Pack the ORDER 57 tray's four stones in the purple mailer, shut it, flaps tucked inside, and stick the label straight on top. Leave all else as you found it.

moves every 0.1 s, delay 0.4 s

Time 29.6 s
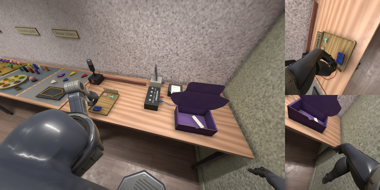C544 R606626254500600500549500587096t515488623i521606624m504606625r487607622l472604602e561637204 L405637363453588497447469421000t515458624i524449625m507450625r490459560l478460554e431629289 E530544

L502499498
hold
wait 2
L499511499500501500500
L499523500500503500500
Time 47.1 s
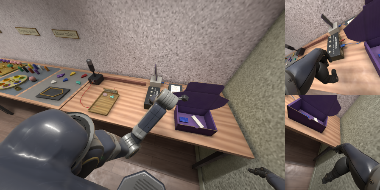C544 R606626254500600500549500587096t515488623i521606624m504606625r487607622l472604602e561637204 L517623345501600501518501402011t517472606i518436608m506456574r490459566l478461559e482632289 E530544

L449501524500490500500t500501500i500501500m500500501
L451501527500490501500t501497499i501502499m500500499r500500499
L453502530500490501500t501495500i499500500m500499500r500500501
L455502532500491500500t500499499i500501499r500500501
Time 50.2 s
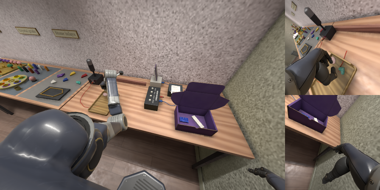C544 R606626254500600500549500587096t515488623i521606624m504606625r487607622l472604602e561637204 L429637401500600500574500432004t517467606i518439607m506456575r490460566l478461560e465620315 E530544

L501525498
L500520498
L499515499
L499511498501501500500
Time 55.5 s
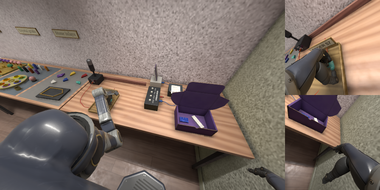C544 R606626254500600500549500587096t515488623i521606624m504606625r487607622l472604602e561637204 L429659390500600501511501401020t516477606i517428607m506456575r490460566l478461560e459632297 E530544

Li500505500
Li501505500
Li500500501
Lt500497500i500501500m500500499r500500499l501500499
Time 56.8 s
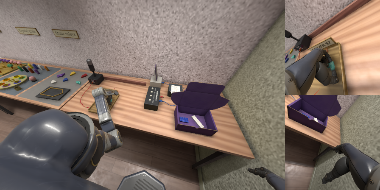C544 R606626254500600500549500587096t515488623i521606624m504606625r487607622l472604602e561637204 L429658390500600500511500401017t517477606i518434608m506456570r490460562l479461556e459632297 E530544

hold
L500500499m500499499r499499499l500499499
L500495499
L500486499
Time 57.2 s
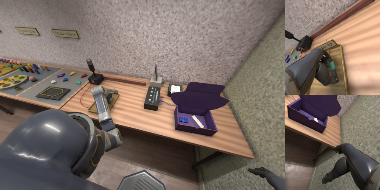C544 R606626254500600500549500587096t515488623i521606624m504606625r487607622l472604602e561637204 L429655390500600500511500401017t517477607i518434608m506456566r490459559l479460554e459631298 E530544

L500476499
L499468499
L499462499
L500457499
L506458497500502500500
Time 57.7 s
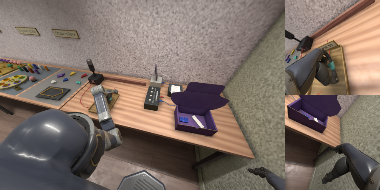C544 R606626254500600500549500587096t515488623i521606624m504606625r487607622l472604602e561637204 L429652390500600500511500401018t517477607i518434608m506456565r490458558l478459553e459631300 E530544

L516463493500505499500
L529474488499509500500
L542487482499513500500
L549497479500516500500
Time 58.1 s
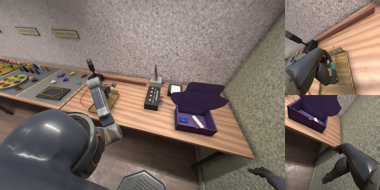C544 R606626254500600500549500587096t515488623i521606624m504606625r487607622l472604602e561637204 L429635390500600500511501401018t517477607i518434608m506455565r490458558l478459553e458626307 E530544

L551500478500517500500
L552500477500517499500
L552500478500517499500
L552500478499517500500
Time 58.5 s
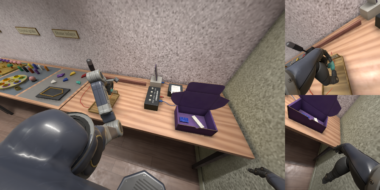C544 R606626254500600500549500587096t515488623i521606624m504606625r487607622l472604602e561637204 L444626384500600500496500400018t517477607i518434608m506455565r490458558l478459553e461627306 E530544

L551500478499516500500
L551500478500516499500
L551500478500517499500
L551500478500517500500
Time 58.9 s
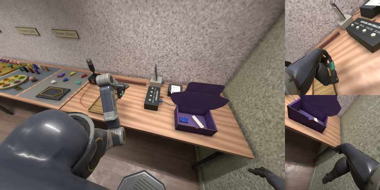C544 R606626254500600500549500587096t515488623i521606624m504606625r487607622l472604602e561637204 L467626375500600501470500405018t517477606i518434608m506455565r490458558l478459553e465631299 E530544

L552499479500516499500
L551500479499516499500
L551500478499517500500
L551500478500517500500
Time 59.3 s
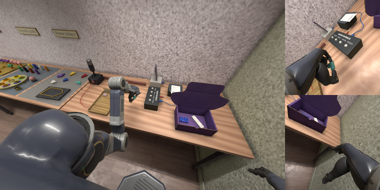C544 R606626254500600500549500587096t515488623i521606624m504606625r487607622l472604602e561637204 L490626366500600500447500415018t517477606i518434608m506455565r490458558l478459553e469632295 E530544

L551500478500516499500
L551500478500516499500
L551499479500517499500
L551499479500517499500
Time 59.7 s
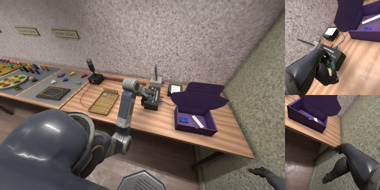C544 R606626254500600500549500587096t515488623i521606624m504606625r487607622l472604602e561637204 L513627357499600500427499431018t517477606i518434608m506455565r490458558l478459553e473632295 E530544

L551500478500516499500
L551500478500516499500
L551500478501516499500
L550500479501516500500
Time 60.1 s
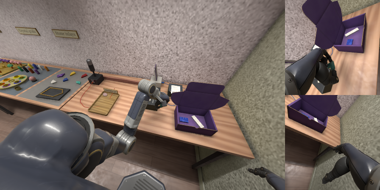C544 R606626254500600500549500587096t515488623i521606624m504606625r487607622l472604602e561637204 L536627348500600499412499452018t517477606i518434608m506455565r490458558l478459553e479629297 E530544

L549500479500517500500
L541504483500514499500
L525512489500508499500
L511513494500504499500
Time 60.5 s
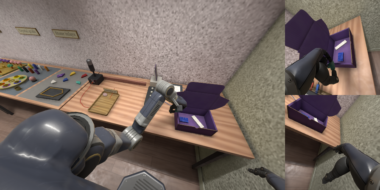C544 R606626254500600500549500587096t515488623i521606624m504606625r487607622l472604602e561637204 L559627339500600500403500475018t517477606i518434608m506455565r490458558l478459553e488624300 E530544

hold
hold
hold
hold
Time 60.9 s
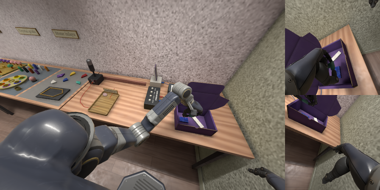C544 R606626254500600500549500587096t515488623i521606624m504606625r487607622l472604602e560637204 L574631333499600500400499492018t517477606i518434608m506455565r490458558l478459553e493621301 E530544

hold
hold
L498499501
hold
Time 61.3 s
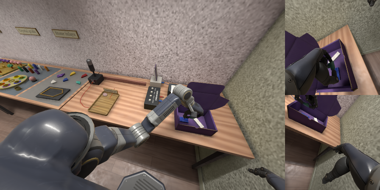C544 R606626254500600500549500587096t515488623i521606624m504606625r487607622l472604602e561637204 L574631333500600500400500493018t517477606i518434608m506455565r490458558l478459553e493622301 E530544

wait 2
L499509499500499500500
L499521499
L499529499
L499533500
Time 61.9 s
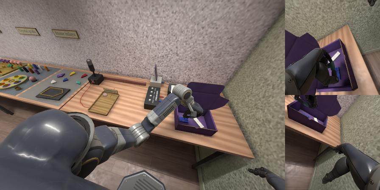C544 R606626254500600500549500587096t515488623i521606624m504606625r487607622l472604602e561637204 L574631333500600500400500492018t517477606i518434608m506455565r490458558l478459553e493622301 E530544

L499535500t499499500i501505498
L499534500
L499527499
L499520499
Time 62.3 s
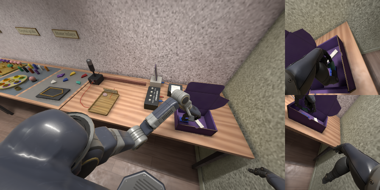C544 R606626254500600500549500587096t515488623i521606624m504606625r487607622l472604602e561637204 L574643333500600500400499492018t517477606i518434608m506455565r490458558l478459553e489625297 E530544

L499515499
L499511499i500504498
L499506500t500499500i500501500
Lt500501500i500499500
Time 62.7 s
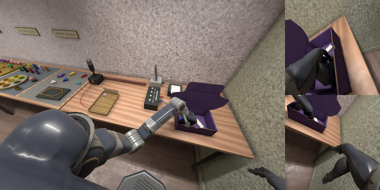C544 R606626254500600500549500587096t515488623i521606624m504606625r487607622l472604602e561637204 L574656333500600500400500492018t516478607i518434608m506455565r490458558l478459553e486628294 E530544

Lt500502500i500498500
Lt499504500i500497499
Lt499504500i500497500
Lt500502500i500496500m500500501r500500501l500500501
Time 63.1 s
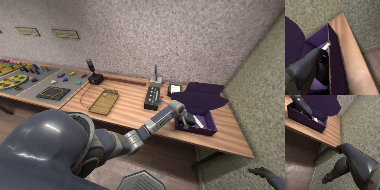C544 R606626254500600500549500587096t515488623i521606624m504606625r487607622l472604602e561637204 L574659333500600500400500492019t516478608i518433608m506455565r490458558l478459553e486629294 E530544

Lt500499499i499496500m500501505r500500503l500501503
Lt501498499m500500506r500500504
Lm500500506r500500504l500500503
Lm500500504r500500502l500500502
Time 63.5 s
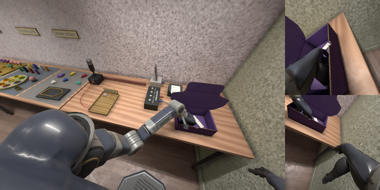C544 R606626254500600500549500587096t515488623i521606624m504606625r487607622l472604602e561637204 L574659333500600500400500492025t516482608i518430608m506455565r490458558l478459553e486629294 E530544

Lt500499500m500501503r500500502
Lr500500502l501500501
L499497499m500500501l501500501
L499485499
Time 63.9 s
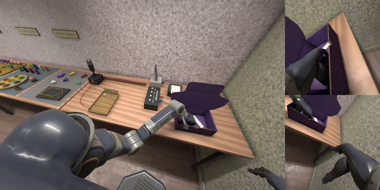C544 R606626254500600500549500587096t515488623i521606624m504606625r487607622l472604602e561637204 L574659333500600500400500492024t516480607i517427608m506456572r490458563l478459557e486629294 E530544

L499471500r500501501l500501501
L499462500
L499457500
L499455499r500501501l501500501
L499456499
